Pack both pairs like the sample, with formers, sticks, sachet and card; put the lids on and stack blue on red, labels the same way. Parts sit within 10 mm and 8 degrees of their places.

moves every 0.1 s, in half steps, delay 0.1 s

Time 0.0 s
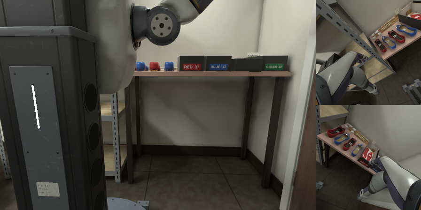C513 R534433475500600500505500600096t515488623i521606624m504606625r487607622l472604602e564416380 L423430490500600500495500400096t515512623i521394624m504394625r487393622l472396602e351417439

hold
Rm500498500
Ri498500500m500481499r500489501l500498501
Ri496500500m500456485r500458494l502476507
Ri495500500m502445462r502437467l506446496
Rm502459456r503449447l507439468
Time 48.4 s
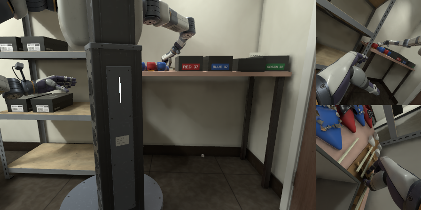C513 R515505632501590543400500501009t515530624i515565625m507543569r490540562l479539556e542446535 L393524463595524520511534406096t515512623i521394624m504394625r487393622l472396602e350490358

R500462500t500500501m500500502
R498456499t500502500i500498500m500500502r500500502l500500502
R498460499t500503500m500500502
R500478500m500500502
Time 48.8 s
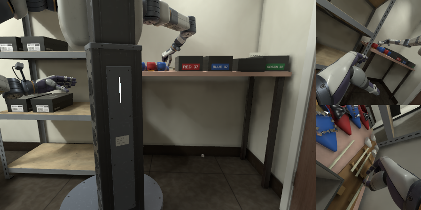C513 R515499632501590544400500502009t515529624i515563625m507543572r490541565l478539559e543444534 L393524463595524520511534406096t515512623i521394624m504394625r487393622l472396602e350490358

Rm500500502
hold
R500500500
hold
Rt504502500i500504501m499501502
Rt527513497i499524501m499501514r500499507l500500501
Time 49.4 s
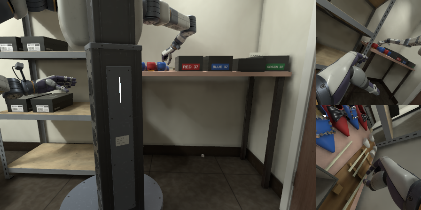C513 R515496632501590543400500502007t515531624i515563625m507543574r490541566l478539559e544443534 L393524463595524520511534406096t515512623i521394624m504394625r487393622l472396602e350490358

Rt546531485i501553493m497530546r498507532l500500516
Rt545547469i508565479m497581544r494547553l493522541
Rt521555458i509549477m497601515r491592533l481565537
Rt497545462i509530478m501576486r493590503l479577512
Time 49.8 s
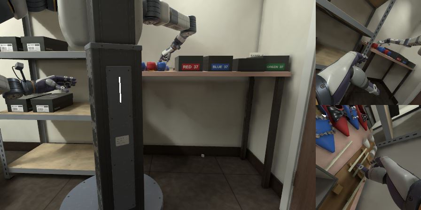C513 R515497632501590543400500502026t566567604i519622615m503595627r485563613l477547591e544443534 L393524463595524520511534406096t515512623i521394624m504394625r487393622l472396602e350490358

Rt492525477i505513488r499555482l486560485
Rt494508494i503505496m502507494l497524484
Rt498496506i502494506m500481511r502494504l500506494
Rt492488515i503483515m500425514r503451517l502483511
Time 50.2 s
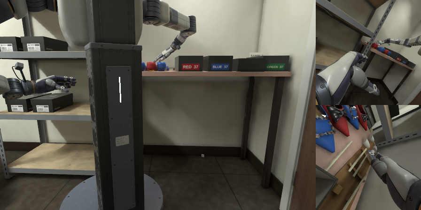C513 R515497632500590543400500502029t561601576i526642599m504647608r482638604l459619588e544443534 L393524463595524520511534406096t515512623i521394624m504394625r487393622l472396602e350490358

Rt482483517i503480516m501397477r506408494l512439512
Rt475482512i502478514m501421443r507414453l518420480
Rt481487508i500485508m501467445r504452439l515441454
Rt490494501i500489505r501490460l509478457
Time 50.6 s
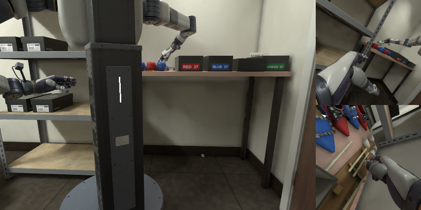C513 R515497632501590543400500502000t538582594i529617618m505540579r489539584l472544587e544443534 L393524463595524520511534406096t515512623i521394624m504394625r487393622l472396602e350490358

Rm500501493l503499483
Rt499499499i500498501m500500497r500500497l501501495
R512496496499508502500
R534490490496522502500t500499500r500500499
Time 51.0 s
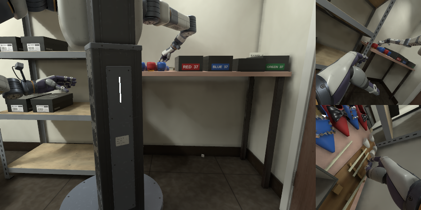C513 R515497632501590543400500502000t533579595i529610621m505540564r490538559l478537556e544443534 L393524463595524520511534406096t515512623i521394624m504394625r487393622l472396602e350490358

R563480481492540501500l500500499
R585474474488552504500
R594470471488560506500
R598470472487562508500
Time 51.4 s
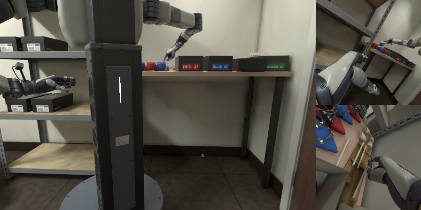C513 R529493628510593536405499530000t533578595i529610621m505540564r490538559l478538555e551441527 L393524463595524520511534406096t515512623i521394624m504394625r487393622l472396602e350490358

R600470470489564509500
R600468470487564511500
R600470470489564512500
R598470472491562513500
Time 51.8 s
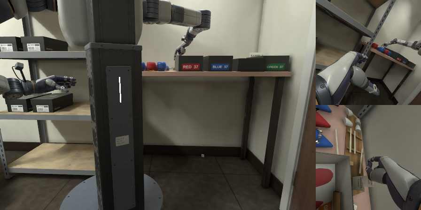C513 R549487621517596522427497568000t533578595i529610621m505540564r490537559l478538555e560440516 L393524463595524520511534406096t515512623i521394624m504394625r487393622l472396602e350490358

R601474471494562513500
R602480470495564514500
R604486468495564514500
R602492470497562515500e514504473
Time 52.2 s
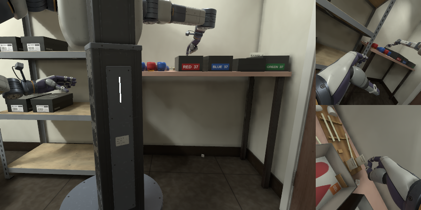C513 R569482615514598510464496593000t533578595i529610621m505540564r490537559l478538555e564440508 L393524463595524520511534406096t515512623i521394624m504394625r487393622l472396602e350490358

R602496470500564514500e513508475 Le498500499
R602500470501564516500
R601502469502564514500
R601504469504562512500
